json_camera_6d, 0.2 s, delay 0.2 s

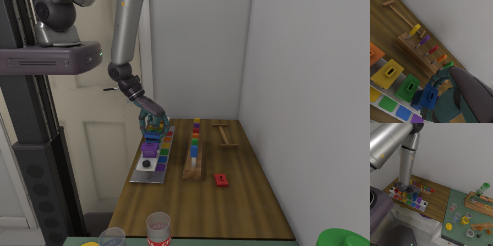R -113 34 828, -9 95 30, 100 10 -2, 48, tips 15 17 124, 23 80 125, 6 80 125, -10 42 56, -22 41 51. Camera 493, 1 -91 -42
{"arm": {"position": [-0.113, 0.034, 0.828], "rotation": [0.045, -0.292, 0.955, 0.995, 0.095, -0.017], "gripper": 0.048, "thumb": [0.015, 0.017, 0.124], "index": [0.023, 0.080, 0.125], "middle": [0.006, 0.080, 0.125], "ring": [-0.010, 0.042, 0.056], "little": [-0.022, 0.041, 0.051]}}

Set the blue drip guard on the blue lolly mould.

{"arm": {"position": [-0.118, 0.042, 0.827], "rotation": [0.044, -0.267, 0.963, 0.994, 0.109, -0.016], "gripper": 0.033, "thumb": [0.016, 0.038, 0.120], "index": [0.022, 0.068, 0.124], "middle": [0.005, 0.068, 0.123], "ring": [-0.011, 0.042, 0.057], "little": [-0.021, 0.041, 0.052]}}
